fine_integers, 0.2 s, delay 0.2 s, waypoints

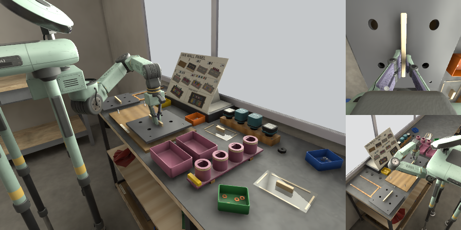R 497 -186 66, 0 0 -100, 100 -1 0, 9. Base. Camera 77 -1019 514, 48 77 -42, 83 -55 -7
49745,-18586,6579,22301,22122,25,947,0,0,0

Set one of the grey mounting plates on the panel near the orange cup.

49721,-18598,6064,22325,22152,27,34,-26,25,5
